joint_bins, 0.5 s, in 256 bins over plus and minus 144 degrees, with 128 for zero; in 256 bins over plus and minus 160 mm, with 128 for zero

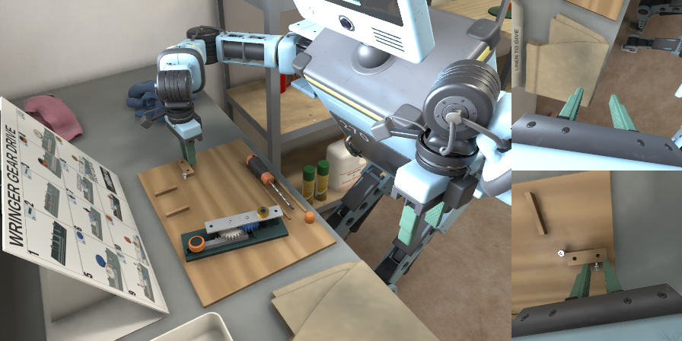R joints 122 61 -82 117 91 -96 -125, 470 -292 833, 0 0 -100, 1 -100 0, 24. L joints 148 66 -73 123 122 -116 -25, 364 311 1027, 0 0 -100, -100 0 0, 48. Torso joints 281. Base. Camera 766 516 1466, -41 -66 -64, -83 56 -4

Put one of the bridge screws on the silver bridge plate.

128 128 128 128 128 128 128 36 128 128 128 128 128 128 128 111 128 128 128 128
